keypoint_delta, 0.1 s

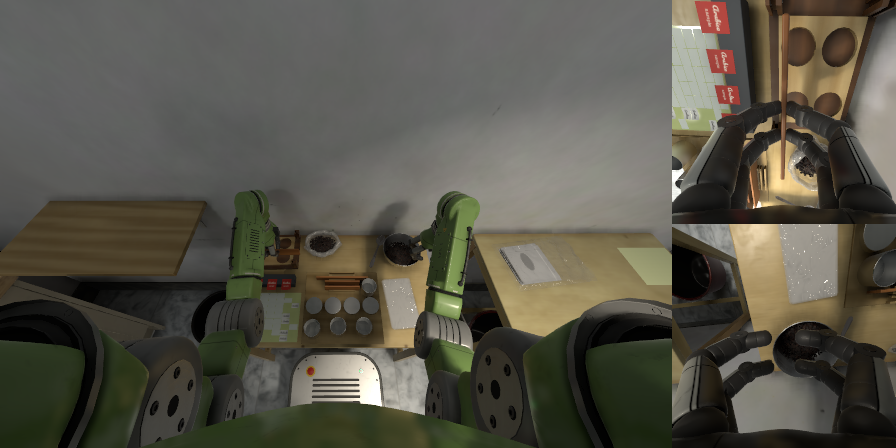R 305 692 353, 0 100 0, -100 0 8, 22, tips 18 -19 131, 18 19 131, -18 19 131, -18 -19 131. L -235 735 397, 1 100 -3, -1 3 100, 0, tips 18 7 146, 18 -8 146, -18 -8 146, -18 8 146. Base. Head 0 55. Camera 851, 0 82 57, 100 0 0

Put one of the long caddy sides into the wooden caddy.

R500500500504500500495500501i500500500m500500500r500500500 L472509502499500510499500501t500480489i500531481m500529482r500471482 B500500500
